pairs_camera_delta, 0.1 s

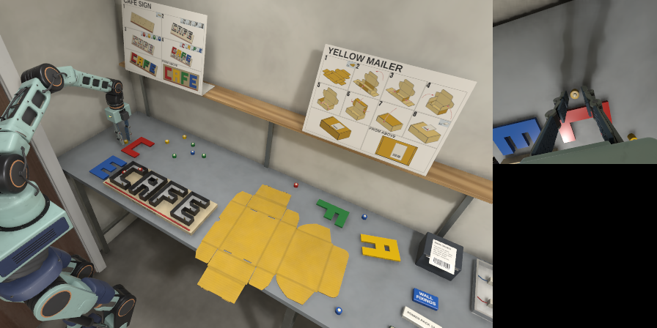R -595 -125 1539, -5 75 66, 52 -54 66, 33. Base. Camera 1760, 5 -75 -66

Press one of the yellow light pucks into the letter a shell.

position x=+0 y=+0 z=+0 grip=-24 | base forward=+0 left=+0 turn_left=+0.0
